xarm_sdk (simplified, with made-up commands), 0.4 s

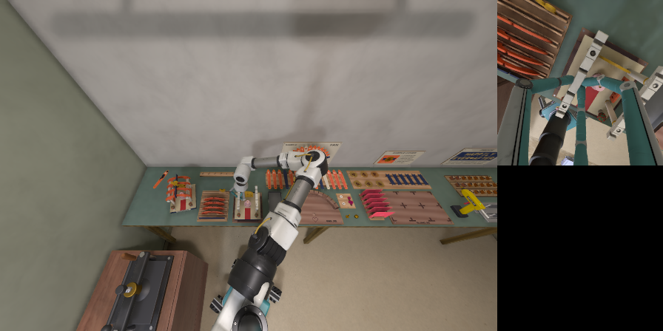R 321 -467 139, 9 2 -100, -89 -45 -9, 10, tips 0 -18 199, 8 5 197, -5 6 198. Base. Head -59 53. Camera 16 -75 1151, 31 -51 -80, -86 -51 0
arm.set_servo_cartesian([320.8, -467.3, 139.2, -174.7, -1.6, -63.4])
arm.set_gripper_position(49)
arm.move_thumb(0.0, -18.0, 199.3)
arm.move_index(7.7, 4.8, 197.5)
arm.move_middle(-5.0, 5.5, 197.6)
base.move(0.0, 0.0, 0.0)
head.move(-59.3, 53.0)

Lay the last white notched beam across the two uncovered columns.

arm.set_servo_cartesian([320.3, -466.5, 135.0, -174.8, -1.6, -63.4])
arm.set_gripper_position(176)
arm.move_thumb(0.0, 26.2, 177.7)
arm.move_index(-14.4, -20.1, 182.5)
arm.move_middle(17.5, -22.4, 180.6)
base.move(0.1, -0.3, 0.0)
head.move(-59.2, 53.0)
